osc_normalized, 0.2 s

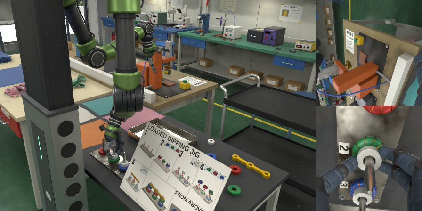R 134 -42 48, 0 0 -100, 97 24 0, 27, tips 0 -23 144, 12 21 146, -12 20 146. L 656 201 357, 74 0 -67, -67 -1 -74, 126, tips 0 75 145, 12 -74 147, -12 -74 147. Base. Camera -507 -1023 814, 63 67 -41, 73 -68 2

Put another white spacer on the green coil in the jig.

[0.000, 0.000, 0.000, 0.000, 0.000, 0.000, 0.60, 0.000, -0.055, 0.011, 0.000, 0.054, 0.016, 0.000, 0.043, 0.012, 0.000, 0.000, 0.000, 0.000, 0.000, 0.000, -1.00, 0.000, 0.000, 0.000, 0.000, 0.000, 0.000, 0.000, 0.000, 0.000, 0.000, 0.000, 0.000]
